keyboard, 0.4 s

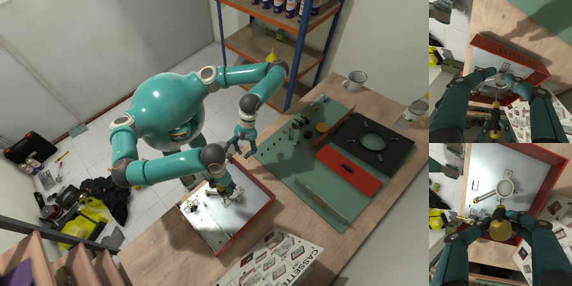R -77 768 304, -1 100 -1, 88 0 -48, 22, tips 0 -21 144, 12 17 146, -12 20 146. L 11 806 462, -15 93 -33, 89 -2 -46, 42, tips 0 15 146, 12 -15 147, -12 -74 146. Base. Camera 972, -11 83 54, 99 13 0

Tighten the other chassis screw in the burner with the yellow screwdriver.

R> f4 x15
